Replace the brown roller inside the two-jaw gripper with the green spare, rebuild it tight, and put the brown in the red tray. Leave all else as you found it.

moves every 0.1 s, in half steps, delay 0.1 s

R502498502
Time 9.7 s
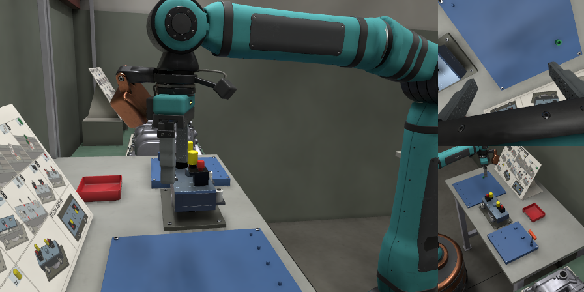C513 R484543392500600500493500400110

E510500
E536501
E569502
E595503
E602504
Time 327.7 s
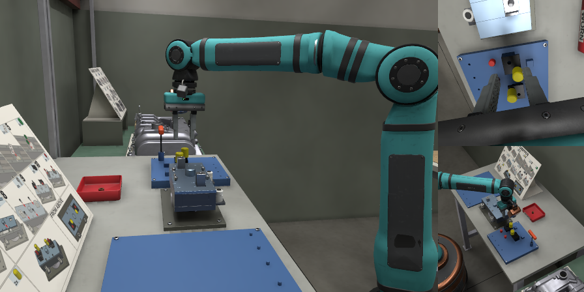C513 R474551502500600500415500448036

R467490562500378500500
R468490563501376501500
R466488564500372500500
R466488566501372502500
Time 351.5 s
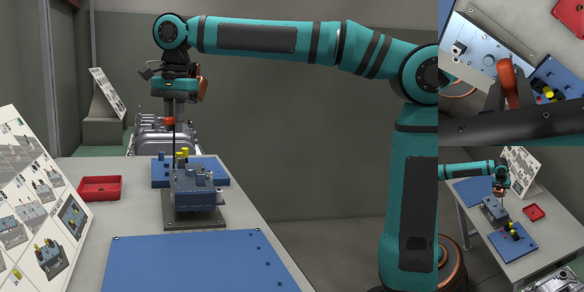C513 R474540464500600501432500573017

R503498497499636501500
R502498497499628502500
R501492498498588499500
R500488498498536500500
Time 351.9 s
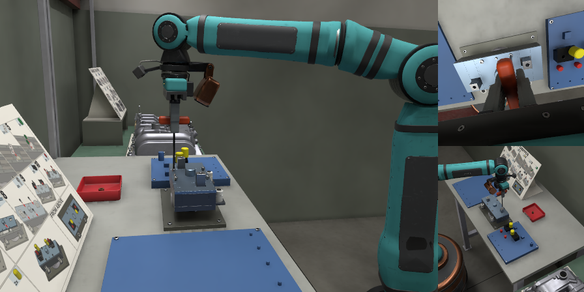C513 R474540464500600501495499600017

R502486500498464500500
R504490498498410502500
R504496500500378502500
R502498500500368500500
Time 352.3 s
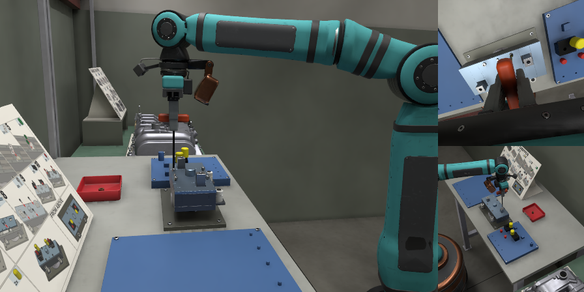C513 R474538464500600500463500593017

R502498501502368501500
R501498498500366500500
R501498499500366500500
R502498499500366500500
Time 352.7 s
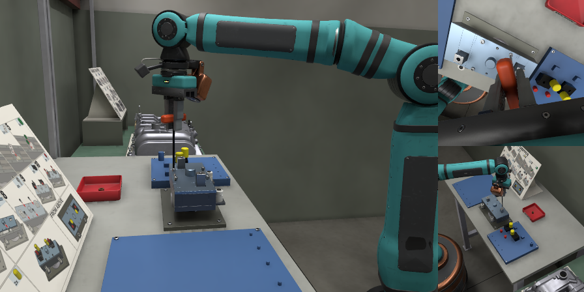C513 R474538464500600500411500546017

R502498499501366502500
R502496500500366502500
R504496500500366502500
R502496500500366500500
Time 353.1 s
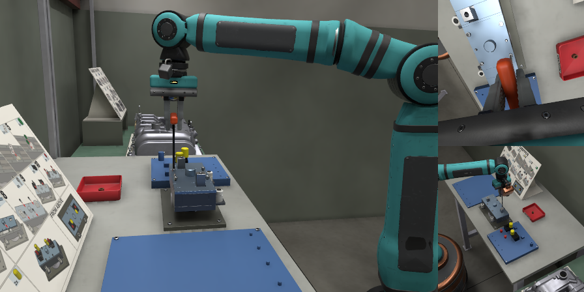C513 R474538464500600500410500456017

R503498499500366500500
R501498498500366500500
R502498499500366500500
R502498499500366500500
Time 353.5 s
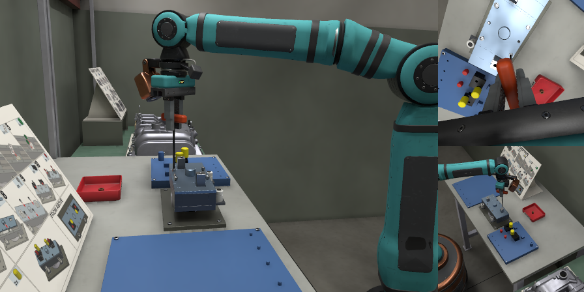C513 R474538464500600500462500408017

R502498499500366500500
R502498498500366500500
R502496498500366500500
R503496499500366500500
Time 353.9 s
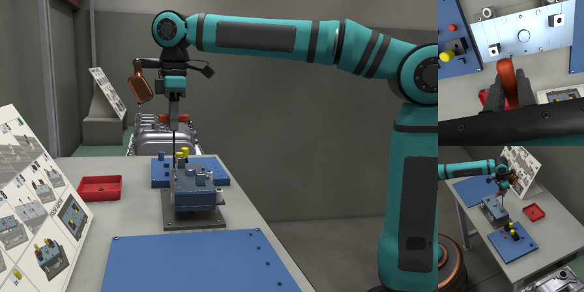C513 R473538464500600500542500409017

R503496499500366500500
R503498500500364500500
R502498499499364498500
R502498499499366498500
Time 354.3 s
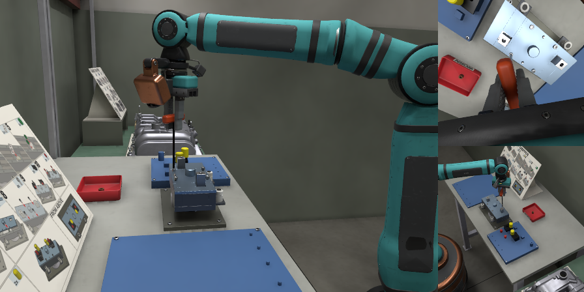C513 R474538464499600500595501470017

R502498500500366498500
R502498498500374500500
R502500498500412500500
R503502499500456500500
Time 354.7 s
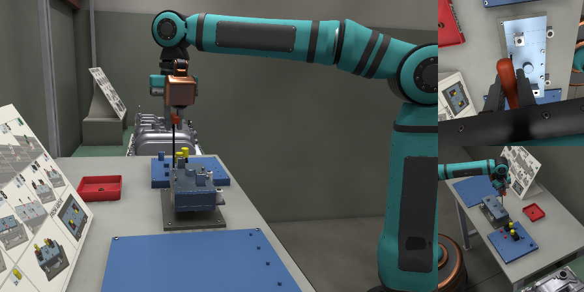C513 R474538464500600500588500547017

R503506499
R503506499
hold
hold
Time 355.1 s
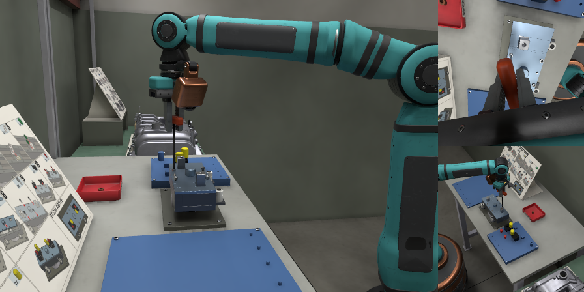C513 R474540464500600500583500556017

hold
R501498498500544500500
R501498498500588500500
R501498498500622500500
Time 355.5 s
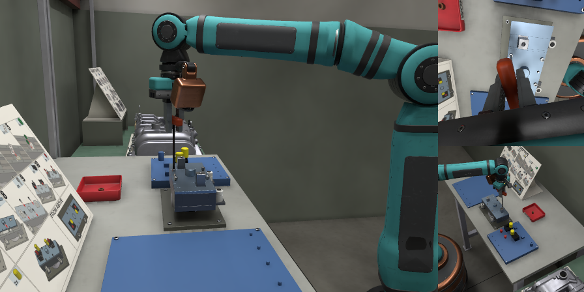C513 R473540464501600500596499528017

R503498499499628502500
R502498500500630502500
R502498500500632502500
R502498500500632500500
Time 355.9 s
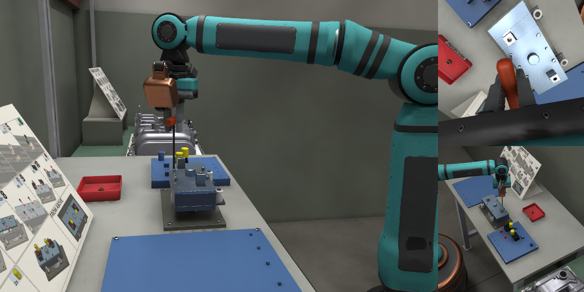C513 R473540464500600500587500450017

R502498499500630500500
R502498499501630502500
R503498500501630501500
R503498499500630500500
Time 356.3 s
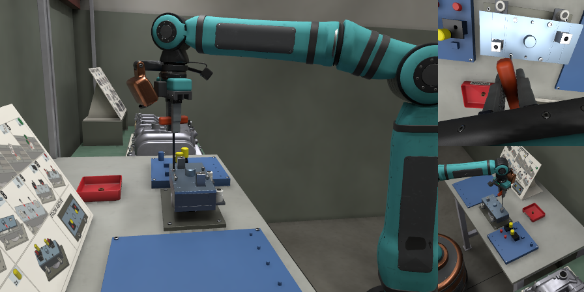C513 R473540464500600500534500406017

R503498499500630500500
R502498498500630500500
R504498498500632500500
R504498499500632500500
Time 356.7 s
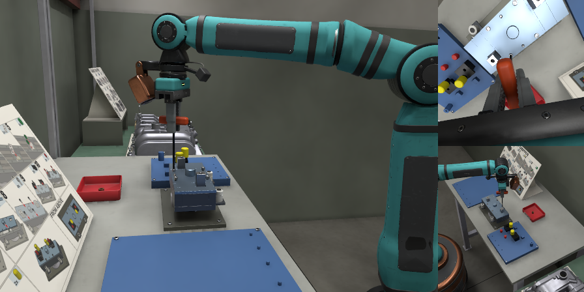C513 R473540464500600500456500410017

R504498498500632500500
R502498499500630500500
R501498498500610500500
R503498499498568499500
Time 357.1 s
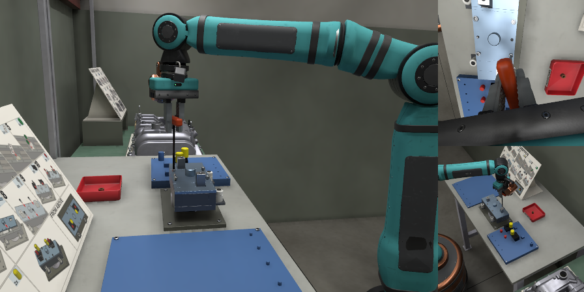C513 R474540464500600500405500468017

hold
R502498499
R502498498500500500500
hold
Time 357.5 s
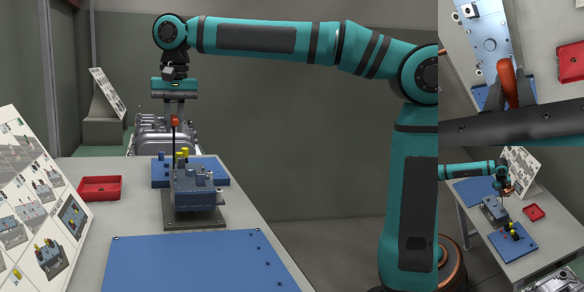C513 R474540464500600500402500479017

R502498498500506500500
R502498498500518500500
R502498498500530500500
R502498498500536500500
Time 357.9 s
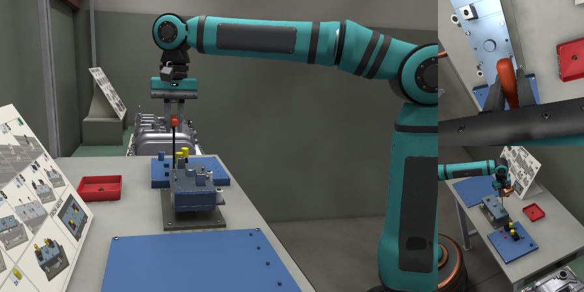C513 R474540464500600500400500491017

R502498498498536500500
R502498498498536500500
R502498498498536500500
R502498498500538500500
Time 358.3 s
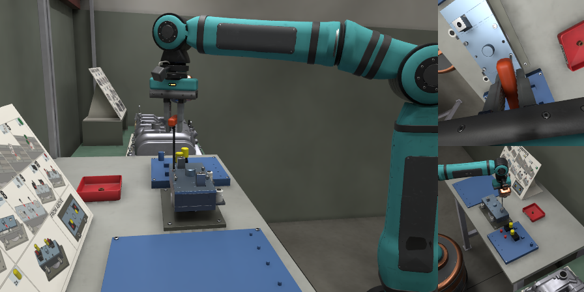C513 R474540464500600500401500511017

R502498498500538500500
R502498498500538500500
R502498498498538500500
R502498499498538501500
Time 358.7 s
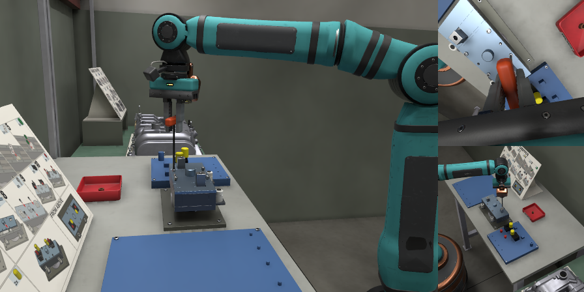C513 R474540464500600501406500533017

R504498499498534501500
R504498498500526500500
R503498496500518500500
R502498499500514500500
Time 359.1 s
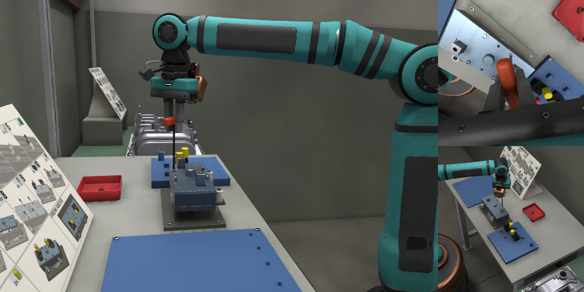C513 R474540464500600501412500548017

R502498499499514498500
R502498499498514501500
R503498498500514500500
R503498498500514500500
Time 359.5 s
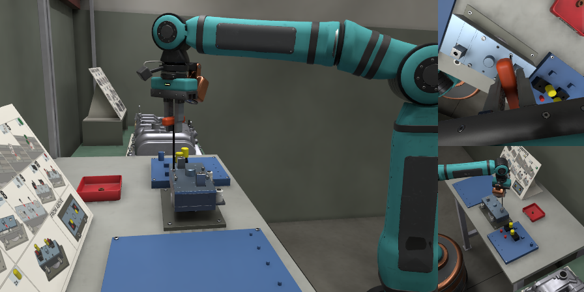C513 R474540464500600500416500554017

R502498499500514500500
R502498499500516500500
R502498499500516500500
R503498498500516500500
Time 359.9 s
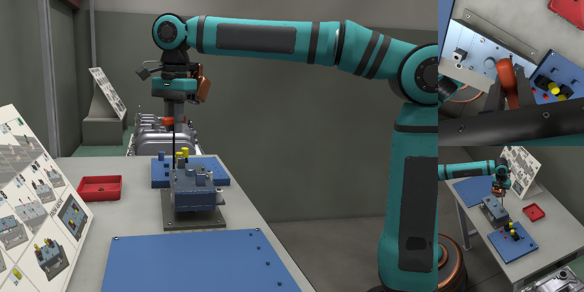C513 R474540464500600500421500562017

R503498498500514500500
R503498498500514500500
R502498499500514500500
R502498499500514500500
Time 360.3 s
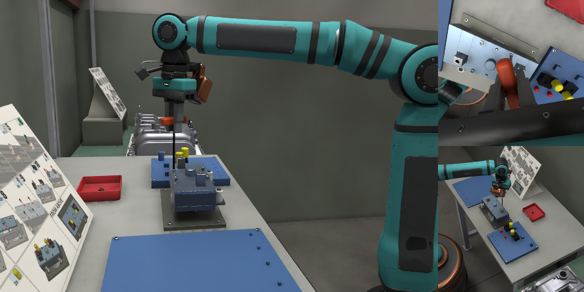C513 R474540464500600500425500566017

R501498499500498500500
hold
hold
hold
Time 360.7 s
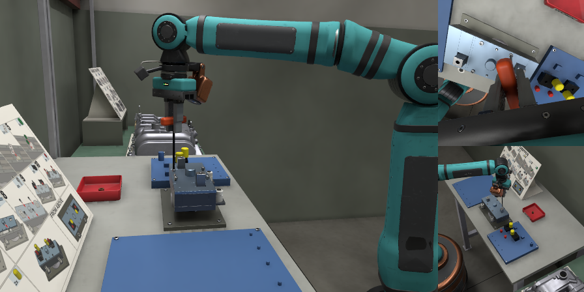C513 R474540464500600501425500566017

hold
R503498500500488500500
R503496500500478500500
R504484499500472500500
R505472496500470500500
